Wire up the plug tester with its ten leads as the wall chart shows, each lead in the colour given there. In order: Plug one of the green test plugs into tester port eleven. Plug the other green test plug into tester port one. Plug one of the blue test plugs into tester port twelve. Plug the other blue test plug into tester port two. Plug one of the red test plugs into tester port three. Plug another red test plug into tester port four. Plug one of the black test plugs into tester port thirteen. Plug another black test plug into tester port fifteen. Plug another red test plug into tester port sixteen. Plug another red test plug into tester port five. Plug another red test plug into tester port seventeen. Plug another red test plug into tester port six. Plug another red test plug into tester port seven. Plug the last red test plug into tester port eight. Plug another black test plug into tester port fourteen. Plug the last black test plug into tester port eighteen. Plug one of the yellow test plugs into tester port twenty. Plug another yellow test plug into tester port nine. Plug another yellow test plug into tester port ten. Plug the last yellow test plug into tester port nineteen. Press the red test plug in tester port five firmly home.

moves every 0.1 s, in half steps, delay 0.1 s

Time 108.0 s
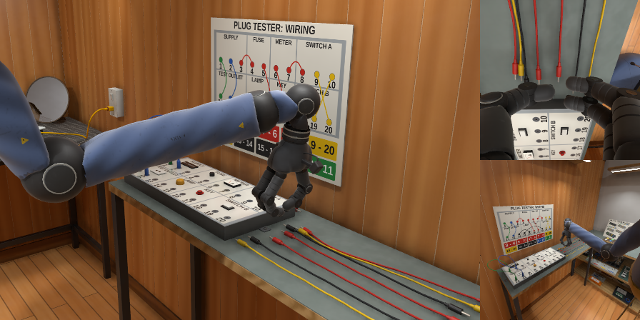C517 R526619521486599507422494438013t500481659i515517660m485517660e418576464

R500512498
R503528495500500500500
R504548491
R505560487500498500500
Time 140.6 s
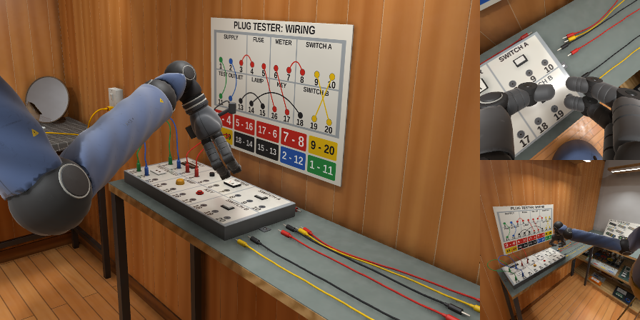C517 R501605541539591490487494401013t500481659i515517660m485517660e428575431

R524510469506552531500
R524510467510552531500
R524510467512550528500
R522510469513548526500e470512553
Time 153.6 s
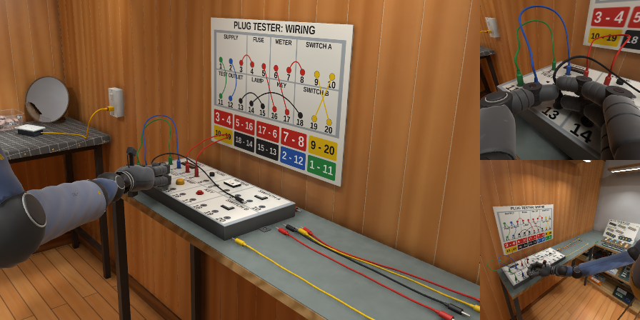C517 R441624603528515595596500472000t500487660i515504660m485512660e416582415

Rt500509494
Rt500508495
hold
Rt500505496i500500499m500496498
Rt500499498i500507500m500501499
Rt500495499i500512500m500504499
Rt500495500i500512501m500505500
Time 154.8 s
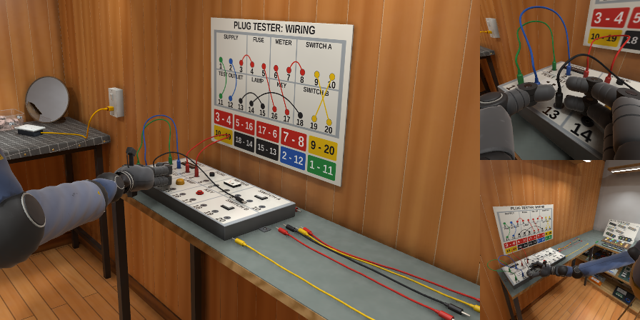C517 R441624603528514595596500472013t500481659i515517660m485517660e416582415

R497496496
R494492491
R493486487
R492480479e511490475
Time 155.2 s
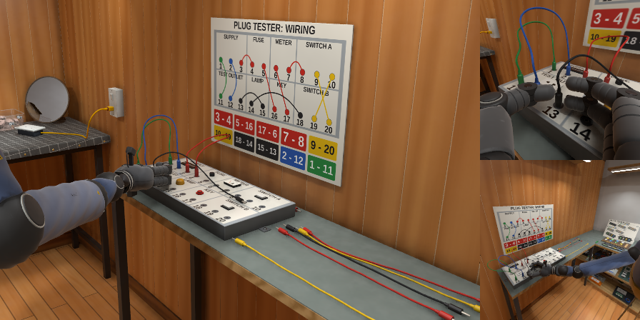C517 R441623602528515595596500472013t500481659i515517660m485517660e416581413

R490476471
R487466456
R489458443500496500500
R513450434498484498500
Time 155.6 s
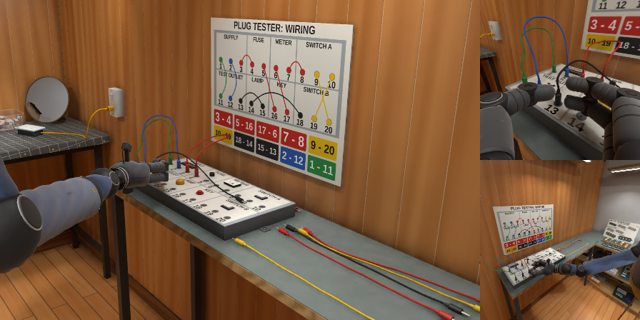C517 R439616592527515595596500472013t500481659i515517660m485517660e418578403

R541448439496472499500e597420425
R565454450490460500500e619402441
R576464464482452500500e609406464
R576468470475452499500e591418488
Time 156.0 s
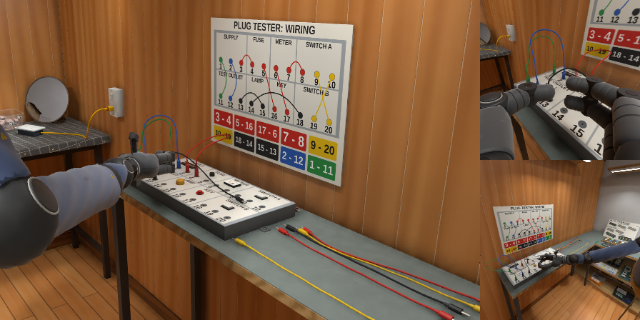C517 R448608582508520598600498492013t500481659i515517660m485517660e437562391

R572468473469456496500e586426511
R565472477466460495500e591420528
R562476481464466493500
R558482482459470490500
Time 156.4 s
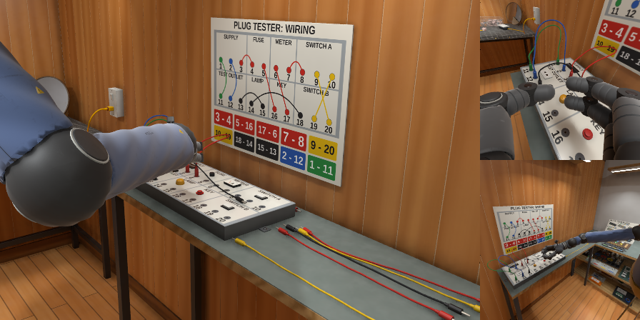C517 R463603576480542588597497524013t500481659i515517660m485517660e454547395

R556484485456474486500
R556486485454476483500
R552486485453480481500
R550486486451484477500
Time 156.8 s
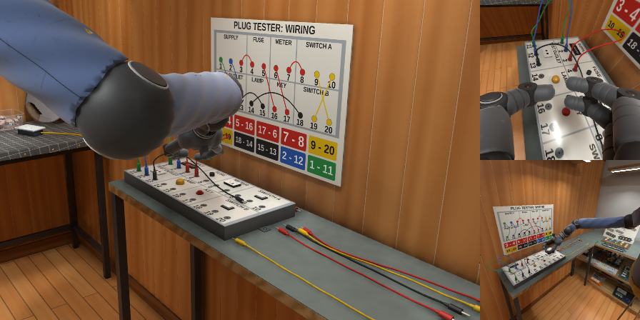C517 R474601572474565571592496538013t500481659i515517660m485517660e470529408

R548492486450486475500e561408602
R545492489450488475500e553412610
R545496489450492473500e541420614
R543498489452494473500e530428618
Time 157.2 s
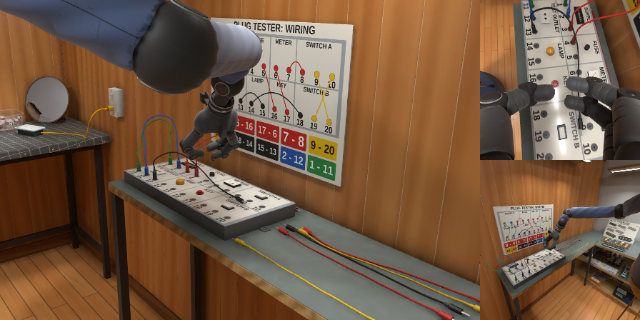C517 R484601568481588544588495548013t500481659i515517660m485517660e481512427

R541498490452494473500e523424626
R541502490451496471500e521408633
R541504490451498469500e514394640
R542508487458500472500e503406634
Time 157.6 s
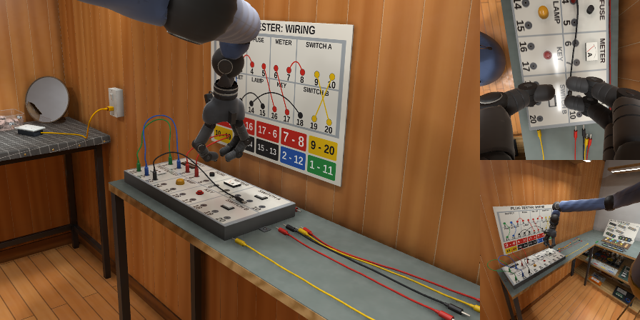C517 R494602564498599513585495552013t500481659i515517660m485517660e485495451

R544514487465500477500e491432618
R534524489476500484500e489456586
R519530494488500492500e490482551
R505524497e493500526
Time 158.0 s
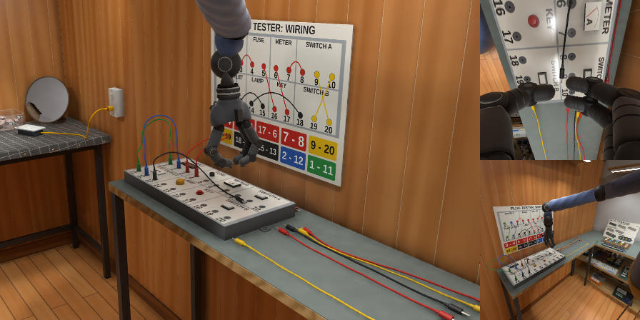C517 R502608561512599492584494553013t500481659i515517660m485517660e484484467

R500512498
hold
hold
hold
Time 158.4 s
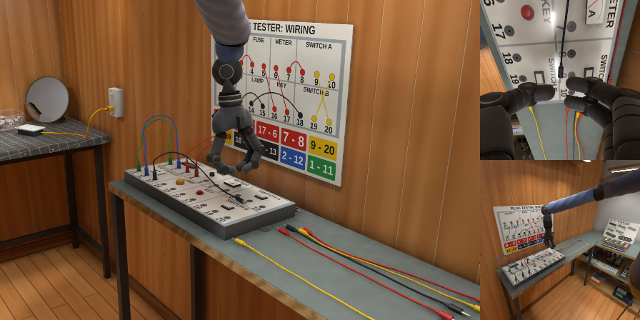C517 R503610561512599492584494553013t500481659i515517660m485517660e484485468

hold
R497510505
R495526507500500498500
R495548513
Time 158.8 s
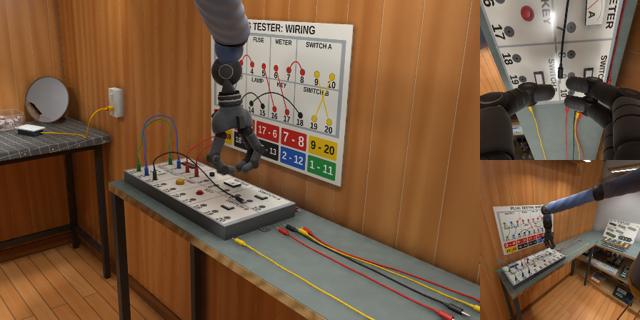C517 R502611562512599492584494554013t500481659i515517660m485517660e483487470

R495558515499498496500
R495562513
R494554511500498498500
R497542505e486522519
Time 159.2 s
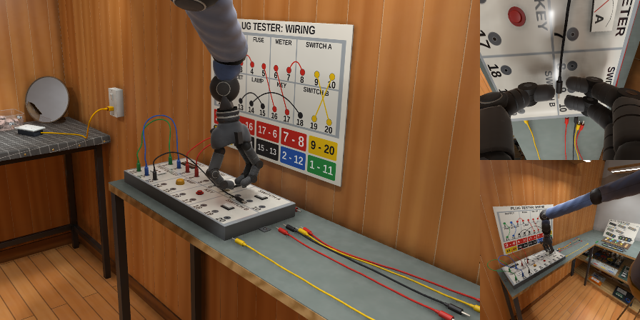C517 R502624564514599491584494554013t500481659i515517660m485517660e479494475

R496528503e489516515
R496512501
hold
hold
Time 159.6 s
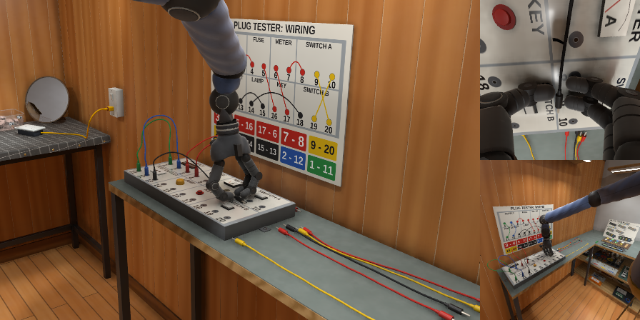C517 R502629565514599491583493555013t500481658i515517659m485517660e478496476

Ri500500501
Rt500505500i500497501m500496500
Ri500496501m500495500
Rt500505500i500496501m500495500
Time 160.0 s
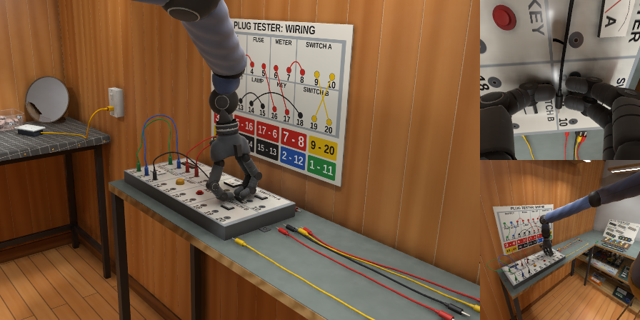C517 R502629565514599491583493555007t500485658i515515659m485515660e478496476

Rt500504500i500496501m500495500
Rt500503500i500496501m500495500
Rt500498500i500496501m500500499
Ri500495500
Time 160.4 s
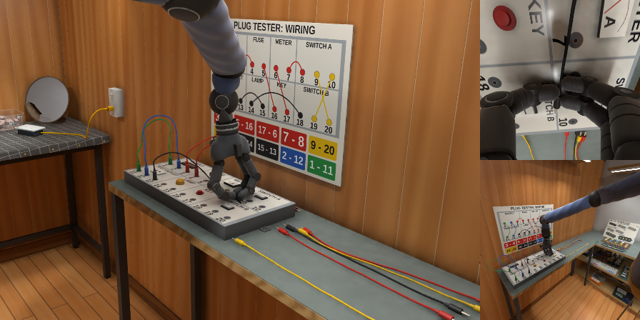C517 R502629565514599491583493555002t500487659i515511660m485512661e478496476

Ri500495500m500501499
Ri500495500
Ri500496501
Rt500501499i500501500
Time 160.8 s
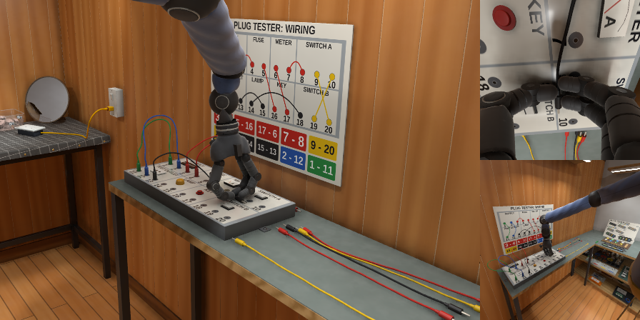C517 R502629565514599491584493555002t500485659i515505659m485513660e478496476

Rt500503499i500500499m500498500
Rt500504498i500499499m500497499
hold
Rt500503499
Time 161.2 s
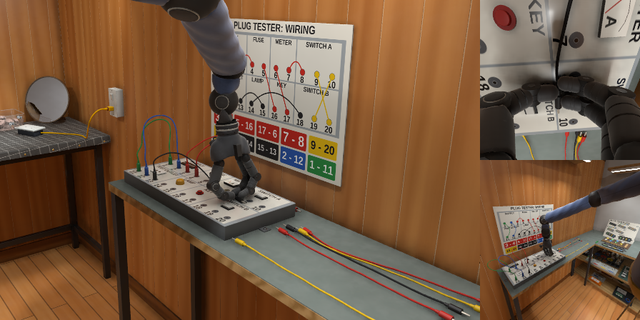C517 R502629565514599491583493555000t500487658i515506659m485512660e478496476

R498490500
R498480500
R498464500
R498454500
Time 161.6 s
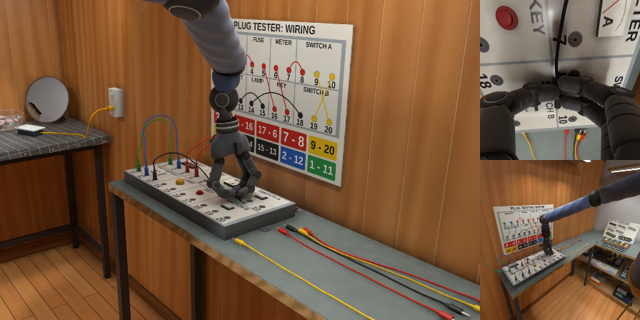C517 R502626565514599491583493555000t500487658i515506660m485512660e479494475

R496452501
R496460501
R498476500
hold
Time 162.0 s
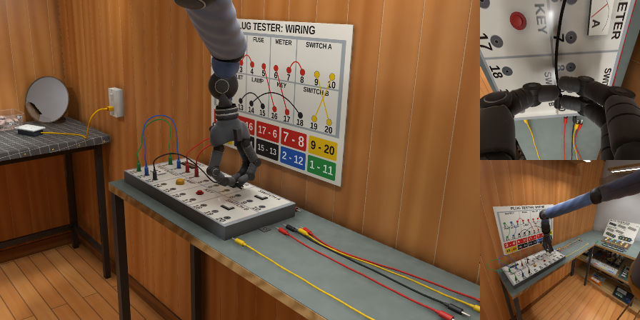C517 R502618565514599491583493555000t500487658i515506660m485512660e480490474

R498498500
hold
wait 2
R496496499
hold
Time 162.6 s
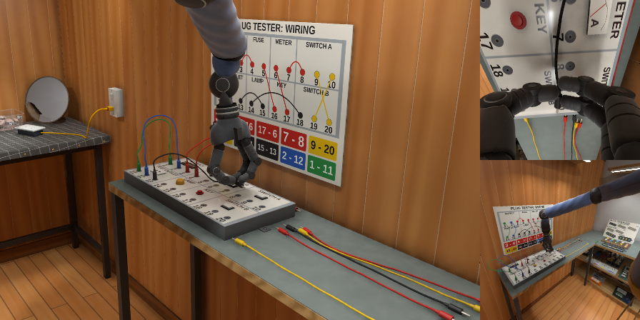C517 R502618565514599491583493555000t500487658i515506660m485512660e480490474

hold
R498496500
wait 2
R486478503t500504498i500497498m500497498
R476458505502500502500t500505497i500496498m500496498e507480494
